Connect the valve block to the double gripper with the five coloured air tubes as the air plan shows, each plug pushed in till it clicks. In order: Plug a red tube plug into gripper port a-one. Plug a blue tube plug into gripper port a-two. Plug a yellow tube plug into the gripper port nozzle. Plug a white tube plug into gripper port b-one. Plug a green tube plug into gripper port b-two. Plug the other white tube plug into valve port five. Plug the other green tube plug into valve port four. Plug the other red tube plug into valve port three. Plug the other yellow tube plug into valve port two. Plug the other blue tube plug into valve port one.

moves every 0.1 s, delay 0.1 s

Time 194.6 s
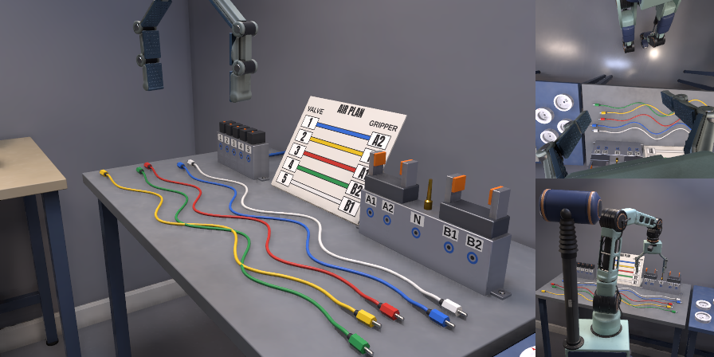C518 R476522403501600500422500563138e392436383

hold
B504500495
B513500481
B526499464
B537499448
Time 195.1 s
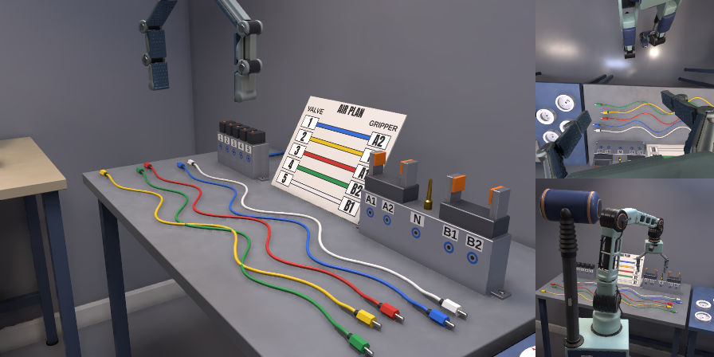C518 R480522401501600500426501567138e396436386

B544498438
B546498435
B545498438
B538498447
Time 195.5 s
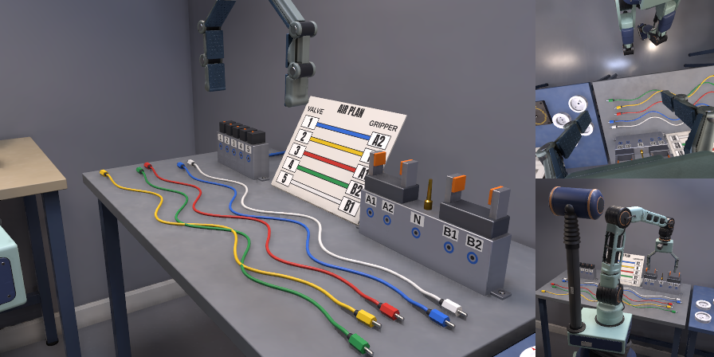C518 R498522395500600500440500580138e411436396

B528499461
B515500478
hold
hold
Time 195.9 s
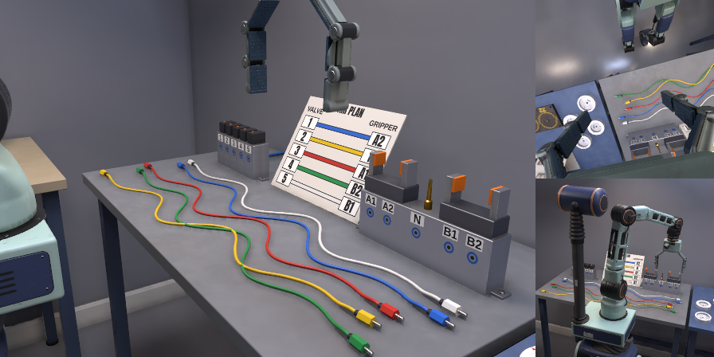C518 R504522392500600500446500584138e418436400

hold
hold
hold
hold
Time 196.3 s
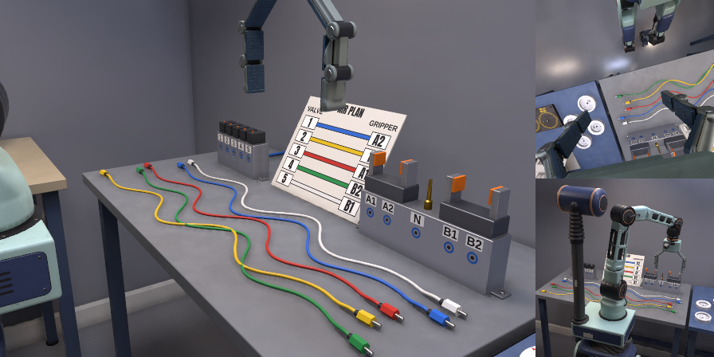C518 R504522392500600500446500584138e418436399

R502502501500502500497
R504505502500505499489
R508510505501508499500
R511515507501512498490
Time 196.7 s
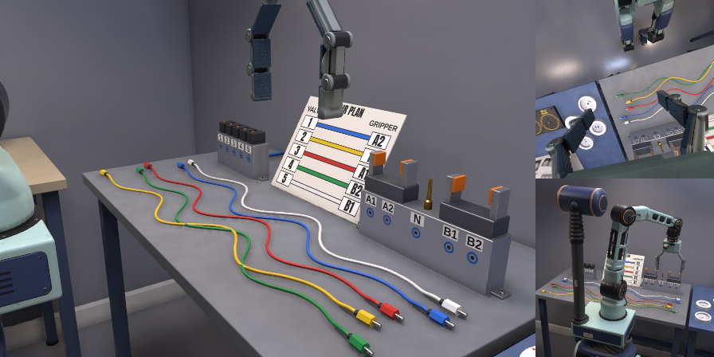C518 R506524393501600500452500588127e419436400

R515519508501516498500
R516520509501518497484
R517521510501518496500
R517521510501518496484
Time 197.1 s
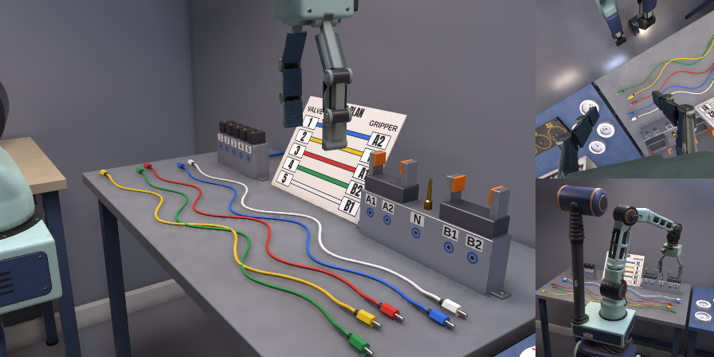C518 R513533397505600501476501597106e425437403

R517521510501519496500
R517522510501519497485
R517522509500518497500
R518521509500518496484
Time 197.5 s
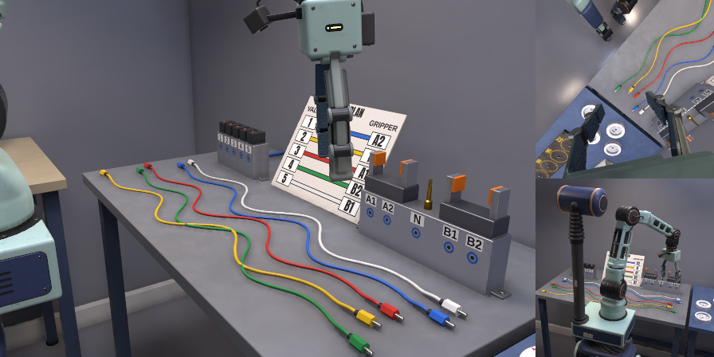C518 R520543401510600499504500600086e433440407

R517521510500519496500
R516521510499519496484
R517521510499518496500
R517521509499518496484
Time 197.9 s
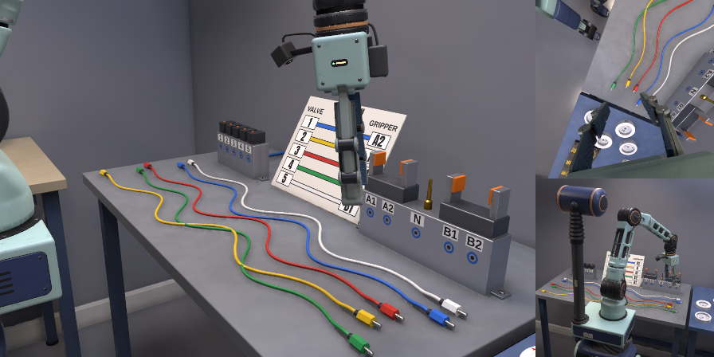C518 R528552405514599495532500595064e440443413

R517522509499519497500
R517522510499518497485
R516522509498518497500
R515523508498518497488
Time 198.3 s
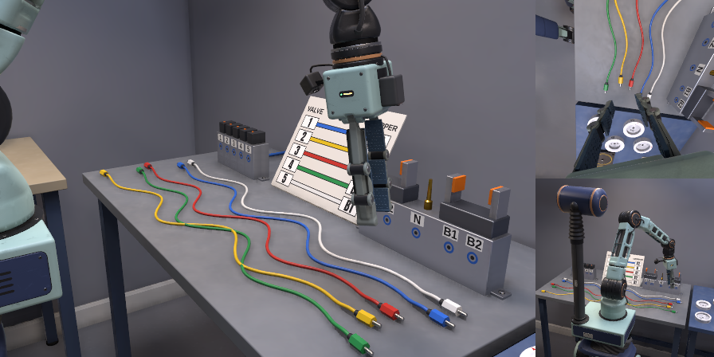C518 R535562409516598488558501582043e448449422

R515526508498517497500
R513530507498516497493
R510534506498514498500
R508536505499512498500
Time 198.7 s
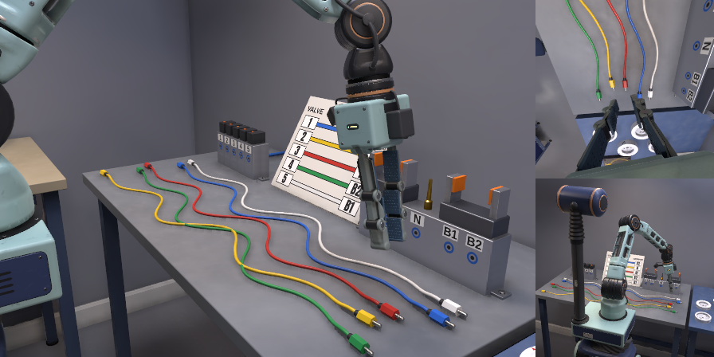C518 R541574412515597482575501566030e457459432

R504536502499509498500
R501533500499507498500
R500525500500504499500
R500516500500502500500
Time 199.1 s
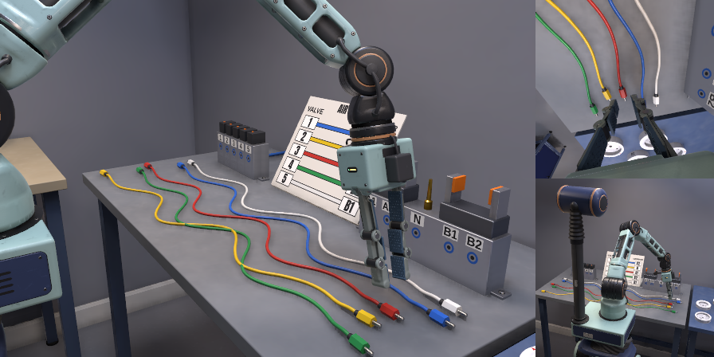C518 R542588412514597479582500557030e463467437

R500507500
hold
R499500500
hold
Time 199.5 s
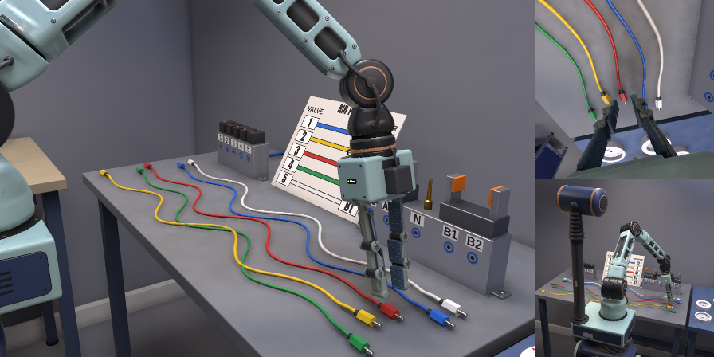C518 R542590412514597479583500556030e464468437

hold
hold
R500504500
R500508499
R500514498
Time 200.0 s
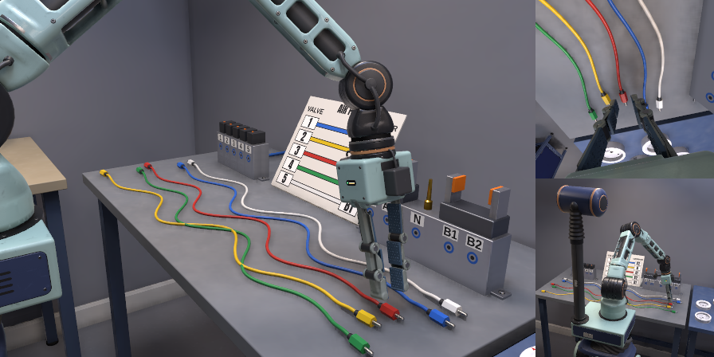C518 R542592412514597479583500556030e465469437

R500517498500499499500
R500515499
R500510499
R500505500
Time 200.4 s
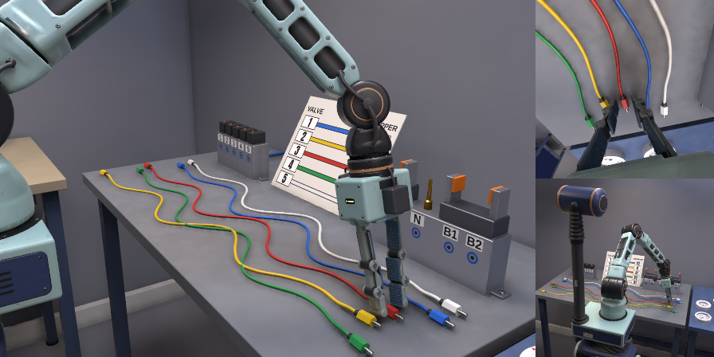C518 R542598412515597479582500557030e467472438

hold
hold
R500500500500500500470
hold
hold
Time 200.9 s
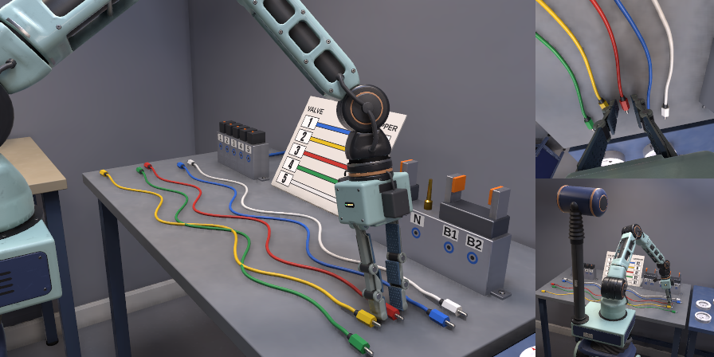C518 R542598412515597479582500557024e467472438

hold
hold
hold
hold
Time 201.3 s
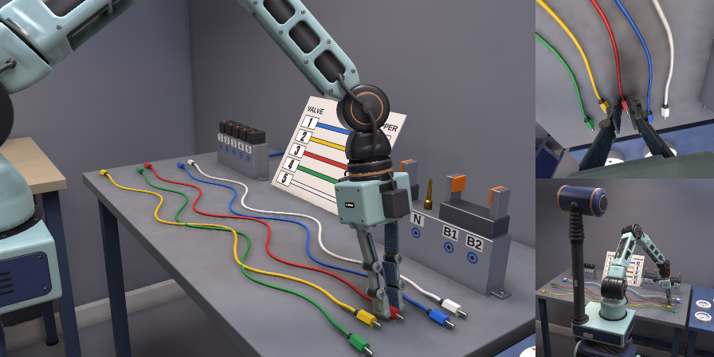C518 R542598412515597479582500557016e467472438

hold
R500495500
R500488501
R500477505500497500500
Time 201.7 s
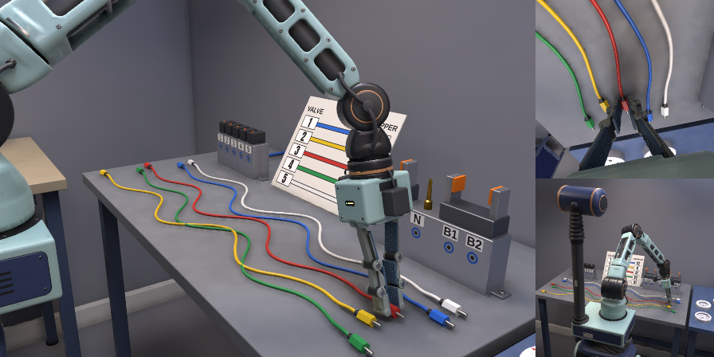C518 R542596412515597479582499557016e466470438

R499470509500493501500
R498465515500489501500
R499463521500485500500
R499464525500482500500
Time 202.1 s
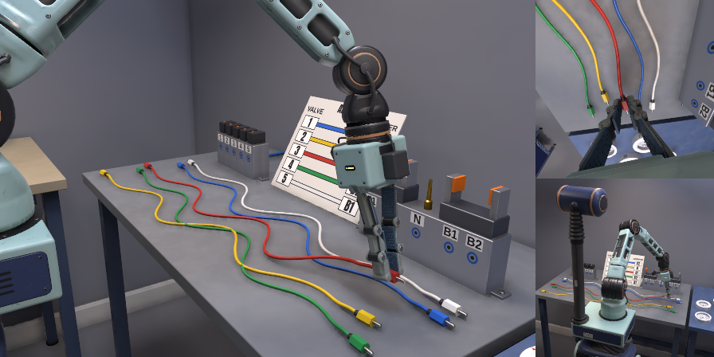C518 R542581418519597482572499569016e458462435

R498467525500482501500
R498471526500482500500
R497477527500482500500
R497484527500482500500
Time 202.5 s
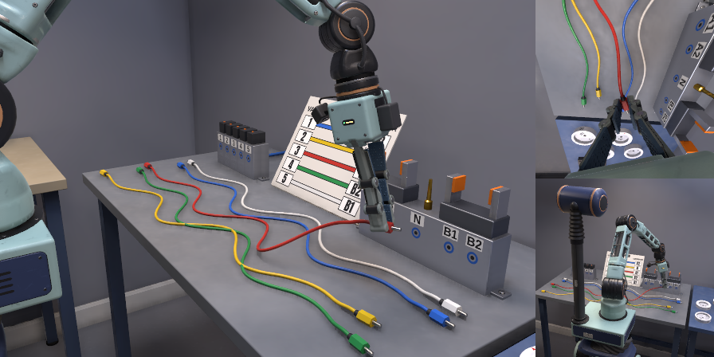C518 R541569429523596487551500586016e451455433

R497489527500482500500
R496493528500482501500
R496495529501482501500
R495497534501481500500
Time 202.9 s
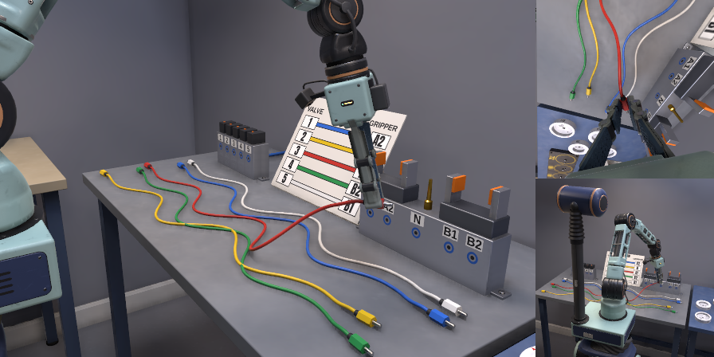C518 R540566438524597491527502596016e449453431

R494497541502480499500
R493498549504480500500
R492499559506481501500
R499501505499500500500 B500500500
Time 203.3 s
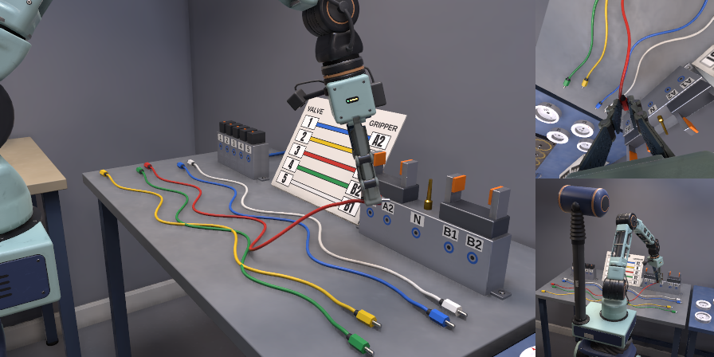C518 R539566440525596491501509600016e449453431

R500501504500504499500
hold
hold
R500501500501501500500
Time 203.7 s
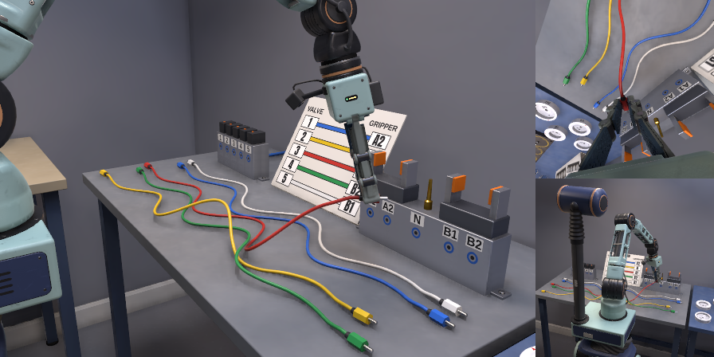C518 R539566442526596490504509600016e448453431

hold
hold
R500501502500499500500
R499502505501497500500
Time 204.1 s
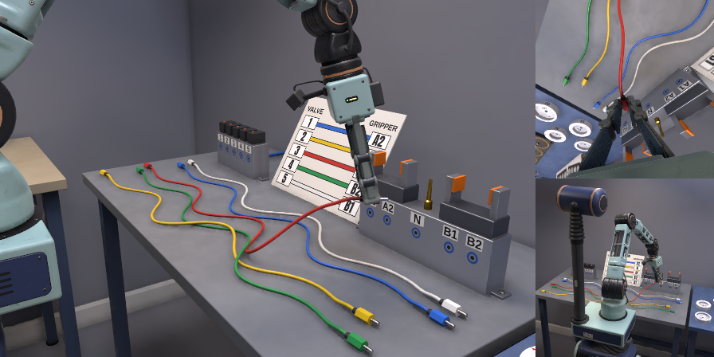C518 R539566442526596491504508600016e449452431

R499504510502494500500
R498506514502491500500
R498508517502489501500
R498508518503489501500
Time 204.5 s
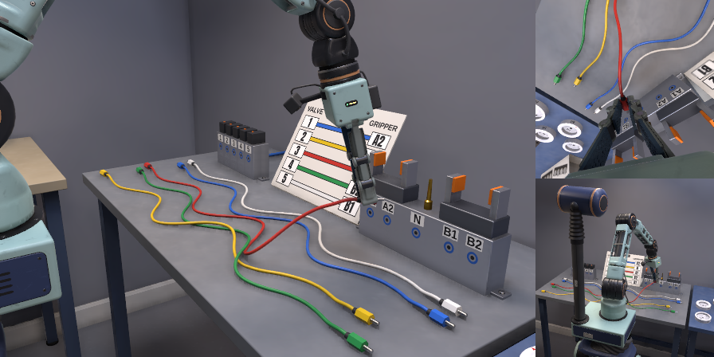C518 R538569447526596497492506599016e450453430

R498508518504489500500
R497508518503489500500
R497509517503489501500
R498510518503489501500
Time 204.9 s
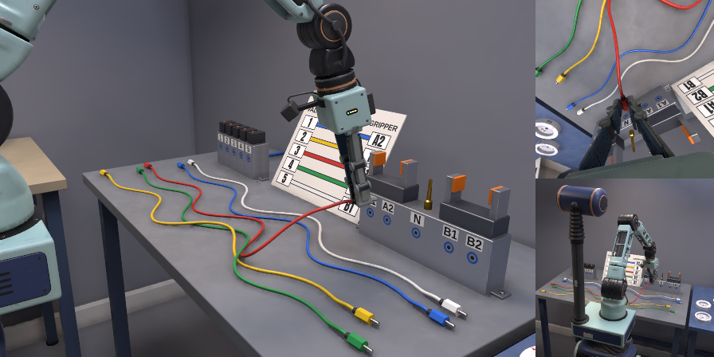C518 R537572455525597505475501597016e452454428

R498512517502489500500
R497514517501489500500
R496516517501489500500
R496517517501489500500
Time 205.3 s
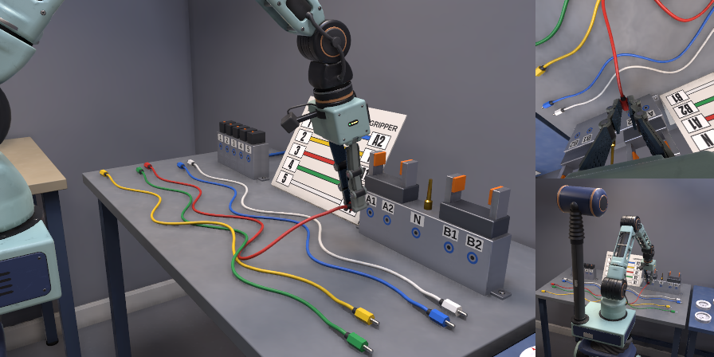C518 R537578463523597511459500591016e456457428

R499517517500490500500
R502518517500491500500
R505516515500494500500
R507511510501497500500
